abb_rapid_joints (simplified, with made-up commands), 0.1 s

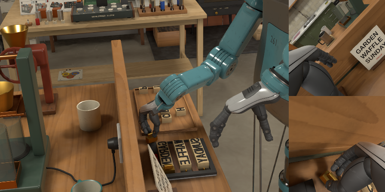R joints 28 8 -38 82 -15 -103 94, 476 -195 39, 0 0 -100, 42 -91 0, 21, tips 15 29 124, 22 64 125, 4 65 125. L joints 52 84 -43 126 74 -65 28, 416 341 312, 0 0 -100, -97 26 0, 96, tips 15 12 123, 21 -106 124, 4 -106 125. Torso joints 445. Base. Camera 834 1122 853, -23 -87 -44, -96 28 -5
T_ROB_R: MoveAbsJ [28.4,7.9,-38.3,81.7,-15.3,-103.0,94.3], v10, fine, tool0;
T_ROB_R: g_MoveTo 21.0;
T_ROB_R: Set_thumb [15.0,28.5,124.0];
T_ROB_R: Set_index [21.6,64.1,124.8];
T_ROB_R: Set_middle [4.3,64.9,125.2];
T_ROB_L: MoveAbsJ [52.2,83.7,-42.9,125.7,74.1,-64.7,28.0], v10, fine, tool0;
T_ROB_L: g_MoveTo 96.0;
T_ROB_L: Set_thumb [15.2,12.0,123.1];
T_ROB_L: Set_index [21.2,-105.7,124.2];
T_ROB_L: Set_middle [4.1,-106.2,125.3];
Set_torso [444.5];
Set_base [0.0,0.0,0.0];

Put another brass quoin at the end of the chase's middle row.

T_ROB_R: MoveAbsJ [28.1,7.9,-38.3,81.3,-15.4,-102.4,94.6], v40, fine, tool0;
T_ROB_R: Set_thumb [15.2,28.3,124.0];
T_ROB_R: Set_index [21.5,64.3,124.8];
T_ROB_R: Set_middle [4.4,65.0,125.1];
Set_base [-0.1,-0.1,0.0];
